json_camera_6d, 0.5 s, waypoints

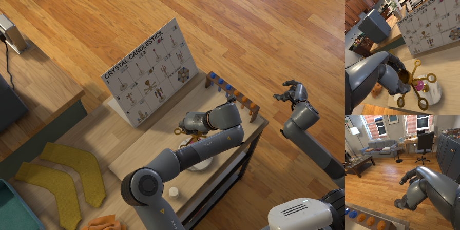R 430 -94 1408, -45 -10 89, 72 -62 30, 29, tips 17 15 124, 26 78 125, 6 43 74, -13 41 66. L 84 52 1289, 6 47 88, 94 26 -20, 41, tips 16 -16 124, 26 -73 124, 6 -73 125, -13 -41 58. Camera 2229, -4 -47 -88
{"right": {"position": [0.430, -0.094, 1.408], "rotation": [-0.524, -0.775, -0.355, 0.721, -0.625, 0.299], "gripper": 0.029, "thumb": [0.017, 0.015, 0.124], "index": [0.026, 0.078, 0.125], "middle": [0.006, 0.043, 0.074], "ring": [-0.013, 0.041, 0.066]}, "left": {"position": [0.084, 0.052, 1.289], "rotation": [0.325, -0.841, 0.433, 0.944, 0.260, -0.205], "gripper": 0.041, "thumb": [0.016, -0.016, 0.124], "index": [0.026, -0.073, 0.124], "middle": [0.006, -0.073, 0.125], "ring": [-0.013, -0.041, 0.058]}}

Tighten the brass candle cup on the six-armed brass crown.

{"right": {"position": [0.429, -0.094, 1.408], "rotation": [-0.525, -0.774, -0.353, 0.722, -0.625, 0.298], "gripper": 0.029, "thumb": [0.016, 0.016, 0.124], "index": [0.026, 0.078, 0.125], "middle": [0.006, 0.044, 0.074], "ring": [-0.013, 0.041, 0.066]}, "left": {"position": [0.085, 0.052, 1.290], "rotation": [0.987, -0.160, 0.023, 0.152, 0.864, -0.481], "gripper": 0.026, "thumb": [0.017, -0.030, 0.122], "index": [0.025, -0.067, 0.123], "middle": [0.006, -0.067, 0.123], "ring": [-0.013, -0.041, 0.057]}}
